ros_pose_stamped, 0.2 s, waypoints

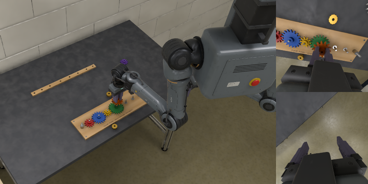R 242 -39 939, 0 0 -100, 0 -100 0, 94. L 275 404 924, 0 0 -100, 46 -89 0, 20. Base. Camera -844 716 2342, 61 -23 -76, -23 -97 11
right_pose: {position: {x: 0.2421, y: -0.0386, z: 0.9392}, orientation: {x: 1.000, y: 0.000, z: 0.000, w: 0.001}}
right_gripper: {position: 0.0940}
left_pose: {position: {x: 0.2745, y: 0.4037, z: 0.9240}, orientation: {x: -0.971, y: -0.238, z: 0.001, w: 0.001}}
left_gripper: {position: 0.0203}
base: {forward: 0.0000, left: 0.0000, turn_left: 0.000}

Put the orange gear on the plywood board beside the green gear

right_pose: {position: {x: 0.2427, y: -0.0377, z: 0.9395}, orientation: {x: 1.000, y: 0.000, z: 0.000, w: 0.000}}
left_pose: {position: {x: 0.2940, y: 0.3477, z: 0.9100}, orientation: {x: -0.976, y: -0.218, z: 0.000, w: -0.001}}
left_gripper: {position: 0.0000}
base: {forward: 0.0003, left: -0.0002, turn_left: 0.000}
